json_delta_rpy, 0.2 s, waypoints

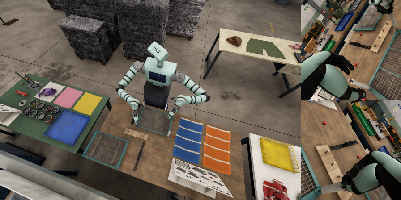R 559 -67 971, -1 -5 -100, 93 36 -3, 3, tips 12 28 105, 17 37 104, 3 49 106. L 450 241 1073, 0 0 -100, -94 33 0, 46, tips 12 -10 105, 18 -69 105, 3 -68 105. Base. Camera 976 190 2125, -51 -15 -85, -31 95 2

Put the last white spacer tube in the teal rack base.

{"right": {"position": {"x": -0.6, "y": 0.0, "z": -10.2}, "rotation": {"roll": 0.0, "pitch": -0.1, "yaw": 0.0}, "grip": 0.00, "thumb": {"thumb_x": -0.6, "thumb_y": 8.5, "thumb_z": -2.6}, "index": {"index_x": -0.1, "index_y": -1.1, "index_z": -0.4}, "middle": {"middle_x": 0.6, "middle_y": -7.8, "middle_z": -3.4}}, "left": {"position": {"x": 0.0, "y": -0.2, "z": 0.0}, "thumb": {"thumb_x": 0.1, "thumb_y": 0.2, "thumb_z": 0.0}, "index": {"index_x": 0.4, "index_y": -0.5, "index_z": -0.2}, "middle": {"middle_x": -0.1, "middle_y": -0.7, "middle_z": -0.1}}, "base": {"forward": -0.1, "left": 0.1, "turn_left": 0.0}}
